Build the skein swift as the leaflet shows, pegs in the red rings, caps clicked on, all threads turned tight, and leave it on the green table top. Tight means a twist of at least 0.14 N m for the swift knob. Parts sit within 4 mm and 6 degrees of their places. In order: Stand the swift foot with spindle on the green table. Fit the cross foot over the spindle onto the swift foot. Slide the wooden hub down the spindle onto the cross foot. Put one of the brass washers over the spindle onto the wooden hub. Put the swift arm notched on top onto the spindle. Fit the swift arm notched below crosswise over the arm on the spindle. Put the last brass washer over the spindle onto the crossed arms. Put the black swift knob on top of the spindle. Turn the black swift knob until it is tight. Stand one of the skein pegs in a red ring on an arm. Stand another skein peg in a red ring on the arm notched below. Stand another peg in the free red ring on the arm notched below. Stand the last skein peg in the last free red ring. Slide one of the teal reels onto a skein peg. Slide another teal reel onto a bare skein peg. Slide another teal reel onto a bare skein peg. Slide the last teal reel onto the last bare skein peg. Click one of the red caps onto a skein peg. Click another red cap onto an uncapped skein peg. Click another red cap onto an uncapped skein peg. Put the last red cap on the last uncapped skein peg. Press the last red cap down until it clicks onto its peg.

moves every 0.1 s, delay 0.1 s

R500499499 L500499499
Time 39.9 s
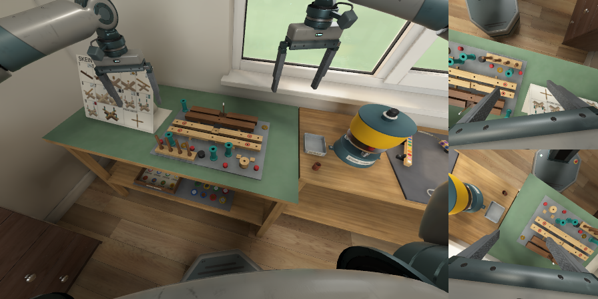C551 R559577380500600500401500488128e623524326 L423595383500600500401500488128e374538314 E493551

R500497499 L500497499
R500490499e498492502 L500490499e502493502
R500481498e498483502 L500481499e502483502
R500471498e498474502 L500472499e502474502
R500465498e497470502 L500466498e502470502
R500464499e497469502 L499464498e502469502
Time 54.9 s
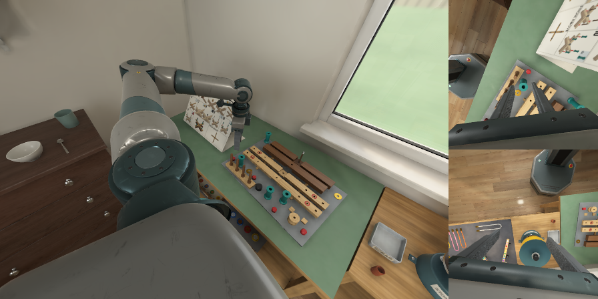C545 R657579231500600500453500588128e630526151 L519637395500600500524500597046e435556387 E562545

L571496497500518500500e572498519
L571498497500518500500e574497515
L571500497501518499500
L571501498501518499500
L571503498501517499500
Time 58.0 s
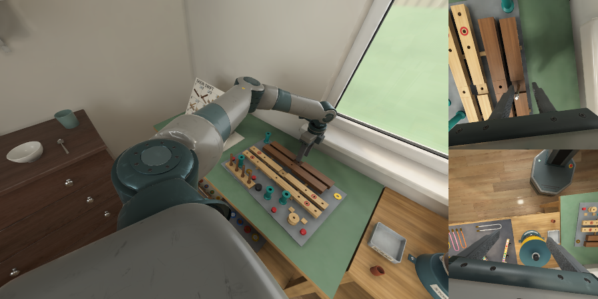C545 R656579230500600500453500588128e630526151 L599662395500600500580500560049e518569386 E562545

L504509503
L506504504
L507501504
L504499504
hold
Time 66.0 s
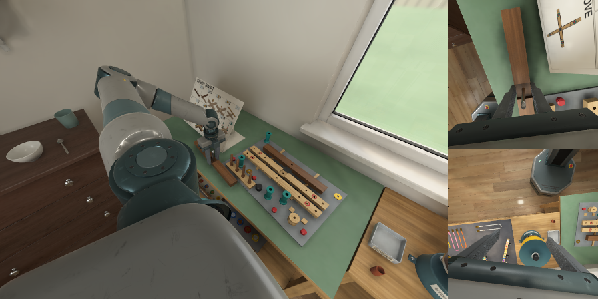C545 R657579231500600500453500588128e630526151 L485671399500600500582500558040e417558378 E562545

L500501499500500500512
hold
hold
hold
hold
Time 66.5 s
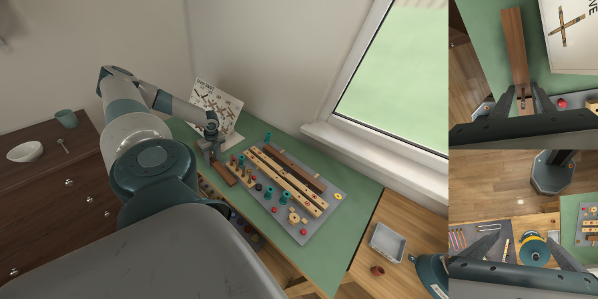C545 R657579231500600500453500588128e630526151 L485673399500600500582500558052e417558378 E562545

hold
L499489499
L500477499
L500458499
L500444498e479499485
L500435498e480500485
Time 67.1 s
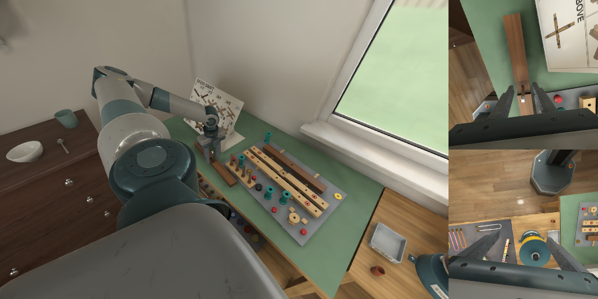C545 R657579231500600500453500588128e630526151 L485665399500600500582500558052e415557376 E562545

L504435498e486502489
L519444498
L536456497
L554472497
L565484496
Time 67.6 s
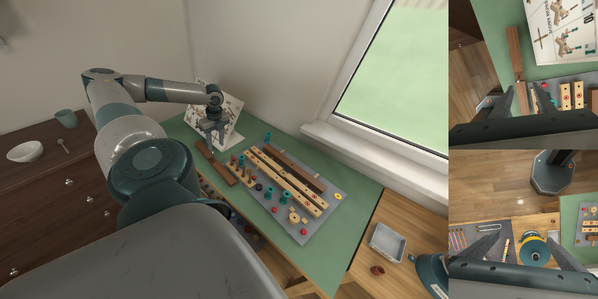C545 R657579231500600500453500588128e631526151 L492643399500600500582500558052e411557374 E562545

L571494496500499500500
L574500495
L574505494
L574508494
L573511494e576499524
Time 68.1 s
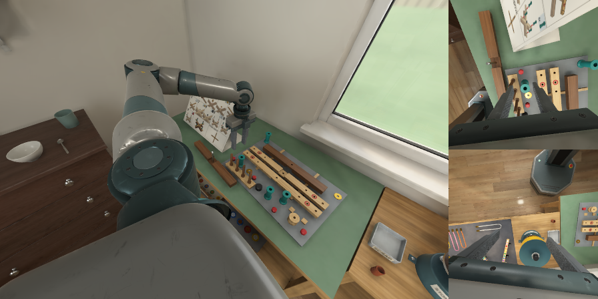C545 R657579231500600500453500588128e630526151 L520641397500600500581500558052e435556387 E562545

L573513495500499500500e578500519
L573514495e577501514
L572516496e579503510
L572518495501499499500
L571520495
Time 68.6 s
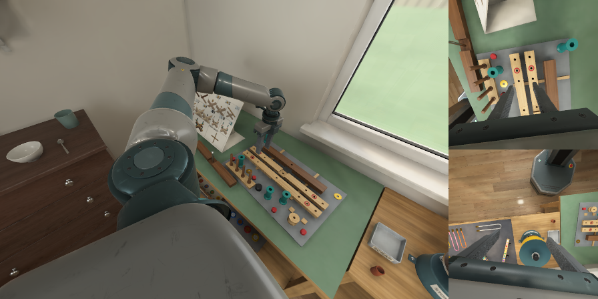C545 R657579231500600500453500588128e630525151 L550648396499600499581501559052e465556395 E562545

L569522495
L565524496
L552524497
L537521497
L520514498
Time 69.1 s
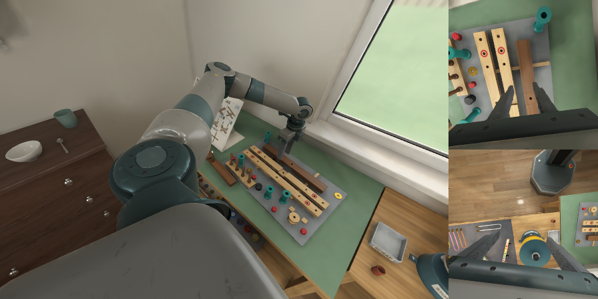C545 R656578230500600500453500588128e629525151 L576656394499600500580501560052e493560394 E562545

hold
hold
hold
hold
hold
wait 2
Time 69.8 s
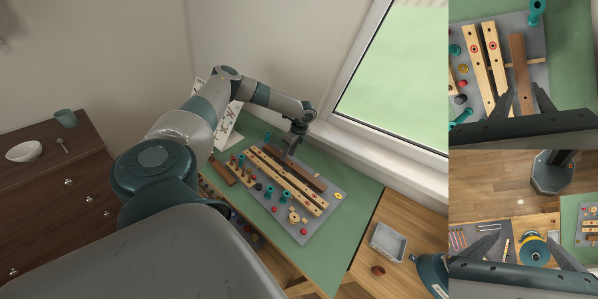C545 R656578230500600500453500588128e630525151 L579659394500600500580500560052e499562392 E562545

L498499500
hold
L498499500
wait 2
L499504499500499500500
L499510499
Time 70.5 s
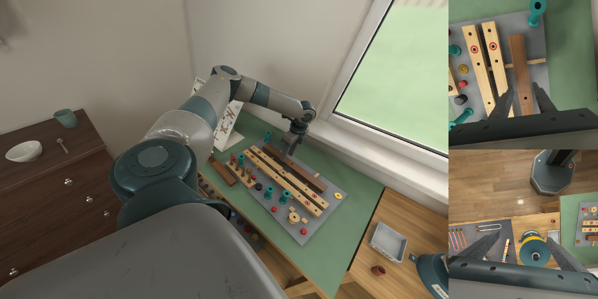C545 R656578230500600500453500588128e630525151 L579659394500600500580500560052e499562393 E562545

L499517499
L499520499
L499518499e508508497
L500514499
L500508499
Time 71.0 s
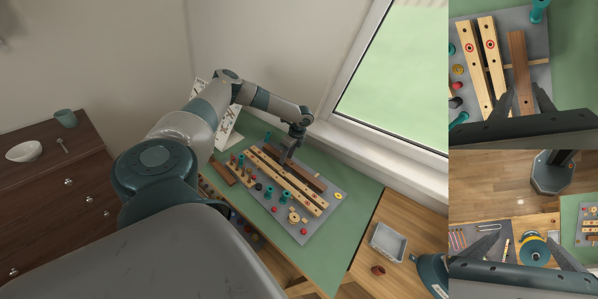C545 R656578230500600500453500588128e630525151 L579666394500600500580500560052e500565392 E562545

hold
hold
L499499499500500500476
hold
hold
